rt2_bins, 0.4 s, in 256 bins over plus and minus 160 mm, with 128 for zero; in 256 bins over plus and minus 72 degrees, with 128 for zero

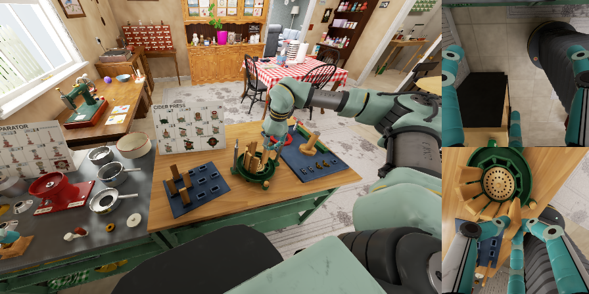R 451 -389 244, 5 -5 -100, -99 15 -5, 8, tips 0 -16 147, 8 7 147, -6 7 146. L 293 379 363, 0 0 -100, 36 -93 0, 142, tips 0 82 147, 71 -41 147, -71 -41 147. Base. Head -22 43. Camera 101 -30 670, 68 -27 -69, -37 -93 0

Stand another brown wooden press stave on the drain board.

0 128 128 86 128 128 128 255 128 128 128 128 128 128 128 128 128 128 128 128 128 128 128 0 128 128 128 128 128 128 128 128 128 128 128 128 128 128
